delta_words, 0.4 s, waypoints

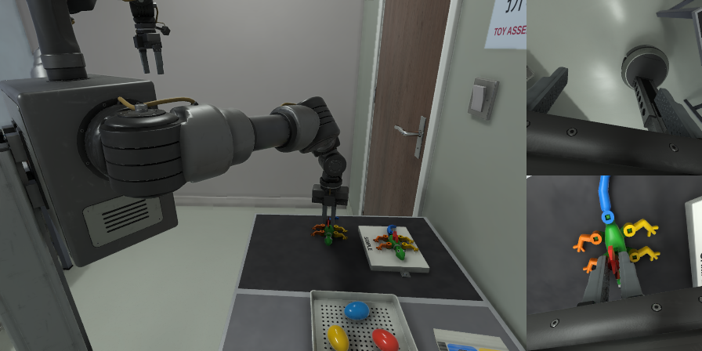R 197 539 864, -1 100 0, 97 1 -25, 14. L -403 60 1154, 0 100 0, 67 0 -74, 110. Base. Camera 590, -2 39 92, 100 4 0

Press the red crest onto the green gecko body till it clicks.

R right 4 away 3 tipaway 0 close 14 L up 1 near 2 B500500500
